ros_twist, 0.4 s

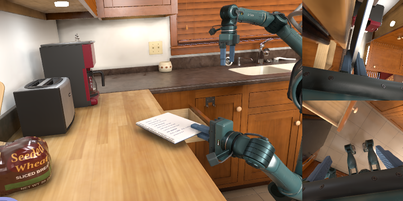R 416 29 1095, 0 0 -100, 0 -100 0, 110. L 368 472 939, 96 -29 0, 0 0 100, 8. Camera 72 1100 1243, 57 -77 -28, -81 -58 -6

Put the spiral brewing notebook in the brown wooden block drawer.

right_twist: {linear: {x: 0.000, y: 0.000, z: 0.000}, angular: {x: 0.00, y: 0.00, z: 0.00}}
right_gripper: {position: 0.110}
left_twist: {linear: {x: 0.096, y: -0.196, z: 0.050}, angular: {x: 0.01, y: -0.01, z: -0.52}}
left_gripper: {position: 0.000}
